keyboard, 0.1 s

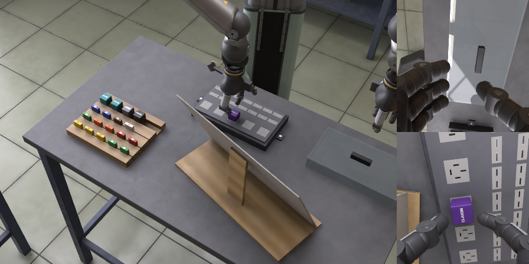R 96 1128 1084, 2 100 4, 59 -4 81, 30, tips 0 -25 144, 23 86 142, 0 24 145, -23 86 142. L 480 1020 919, 4 100 6, -54 7 -84, 29, tips 0 24 145, 23 -23 147, 0 -23 147, -23 -23 147. Base. Camera 2075, -1 76 66, 100 1 0

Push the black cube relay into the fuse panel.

R> a7 r3 w5 e5 z4 thumb 0 -2 1 index 0 2 -1 middle 0 1 1 ring 0 2 -1
